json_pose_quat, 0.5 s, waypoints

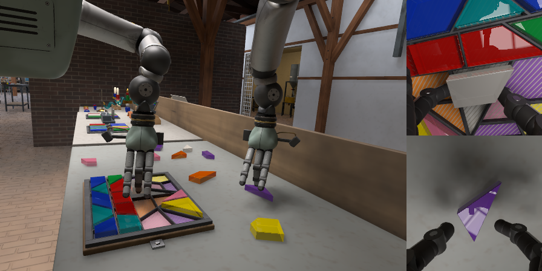R 596 -69 48, -3 -2 -100, -84 -55 4, 48, tips 0 -34 145, 23 95 135, 0 32 146, -23 102 129. L 284 43 45, -7 -9 -99, 41 91 -11, 53, tips 0 36 145, 23 -84 143, 0 -34 146, -23 -80 144. Base. Camera 69 -568 298, 54 82 -19, 84 -54 5
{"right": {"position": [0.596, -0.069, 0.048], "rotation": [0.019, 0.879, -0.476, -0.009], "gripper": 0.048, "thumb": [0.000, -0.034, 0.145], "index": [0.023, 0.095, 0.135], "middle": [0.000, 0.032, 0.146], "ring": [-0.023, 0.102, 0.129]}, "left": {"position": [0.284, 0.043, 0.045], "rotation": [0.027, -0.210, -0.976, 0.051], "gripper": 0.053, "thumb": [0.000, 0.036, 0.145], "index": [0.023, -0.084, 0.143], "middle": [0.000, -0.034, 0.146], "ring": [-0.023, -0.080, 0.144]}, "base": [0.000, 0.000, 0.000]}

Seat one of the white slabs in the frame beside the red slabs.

{"right": {"index": [0.023, 0.100, 0.131], "ring": [-0.023, 0.102, 0.130]}, "left": {"position": [0.284, 0.042, 0.036], "rotation": [0.026, -0.211, -0.976, 0.051], "gripper": 0.054, "thumb": [0.000, 0.037, 0.145], "middle": [0.000, -0.035, 0.146], "ring": [-0.023, -0.081, 0.144]}}
